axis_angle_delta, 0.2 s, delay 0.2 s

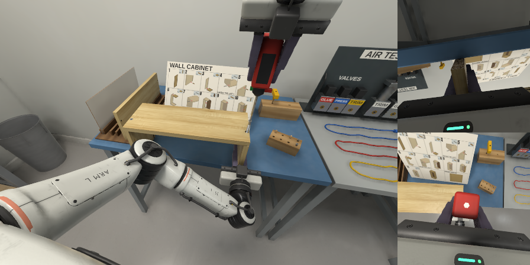R 546 5 352, 42 2 -91, 6 -100 1, 42. L 599 13 40, 99 16 0, -16 99 0, 16. Base. Camera 150 27 503, 70 24 -68, 33 -94 0

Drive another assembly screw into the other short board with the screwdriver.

right position: -0.1 0.1 -0.8; rotation: 0.18 -0.96 -0.23 0.1; gripper: 3.2
left position: 0.0 0.0 0.2; rotation: 0.93 0.37 0.00 0.4; gripper: 0.0
base: 0.0 0.0 0.0
